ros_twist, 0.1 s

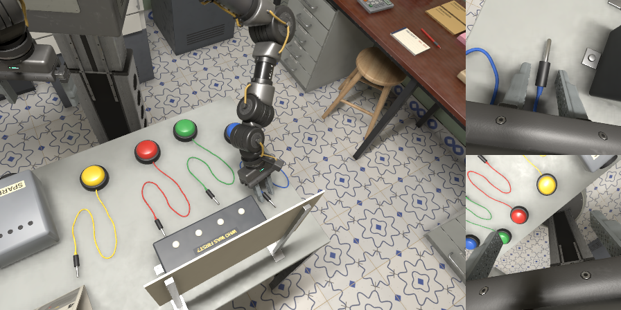R 312 52 413, 0 0 -100, 0 -100 0, 110. L 331 566 17, 44 36 -83, 64 -77 0, 32. Camera 758 384 965, -51 7 -86, 1 100 8

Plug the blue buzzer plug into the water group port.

right_twist: {linear: {x: 0.000, y: 0.000, z: 0.000}, angular: {x: 0.00, y: 0.00, z: 0.00}}
right_gripper: {position: 0.110}
left_twist: {linear: {x: 0.000, y: 0.000, z: 0.000}, angular: {x: -0.04, y: 0.01, z: 0.00}}
left_gripper: {position: 0.032}
